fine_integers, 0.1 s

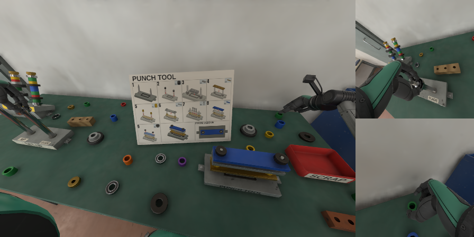R 742 -389 55, 30 41 -86, 80 -60 0, 29, tips 15 16 124, 15 77 126, 6 43 75, -10 40 66, -22 39 60. L 372 690 202, 0 0 -100, -74 -67 0, 17, tips 13 -29 124, 23 -61 125, 6 -61 124, -9 -40 65, -21 -39 58. Base. Head 13 33. Camera 156 16 446, 72 19 -67, 23 -97 -4
74221,-38873,5465,-25269,-12518,-6883,2920,1512,1619,12431,1511,7746,12567,602,4333,7454,-992,3997,6619,-2157,3920,5971,37212,69047,20213,-28689,12725,-29,1714,1293,-2892,12393,2326,-6066,12490,621,-6145,12359,-950,-4013,6489,-2142,-3909,5834,0,0,0,2309,5783

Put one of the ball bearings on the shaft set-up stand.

74416,-38595,5495,-25300,-12535,-6839,2922,1529,1591,12424,1499,7764,12567,600,4330,7460,-976,4006,6660,-2049,3923,5976,37042,69234,19485,-28963,12748,110,1752,1525,-2984,12421,2366,-6103,12541,644,-6328,12512,-978,-4020,6529,-2124,-3910,5823,16,3,-2,2309,5783
